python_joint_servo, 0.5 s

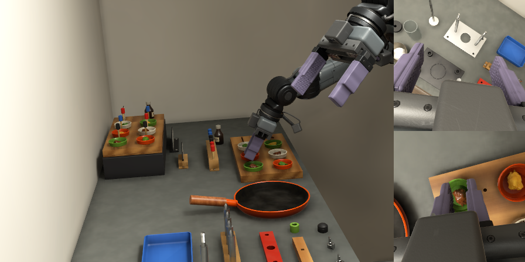R joints -14 15 -8 96 0 -54 26, 435 -293 71, 47 -9 -88, -20 -98 0, 22. L joints -2 1 16 137 4 -90 -2, 462 383 420, 67 22 -71, 31 -95 0, 94. Torso joints 630. Base. Camera 792 1320 673, -12 -95 -30, -99 15 -7
right.servo_j([-0.241, 0.254, -0.147, 1.677, 0.001, -0.943, 0.454])
right.gripper.move(0.022)
left.servo_j([-0.040, 0.014, 0.288, 2.394, 0.074, -1.573, -0.040])
left.gripper.move(0.094)
torso.move(0.630)
base.move(0.000, 0.000, 0.000)

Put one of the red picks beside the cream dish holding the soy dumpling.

right.servo_j([-0.045, 0.172, -0.054, 1.563, 0.083, -1.234, 0.548])
right.gripper.move(0.025)
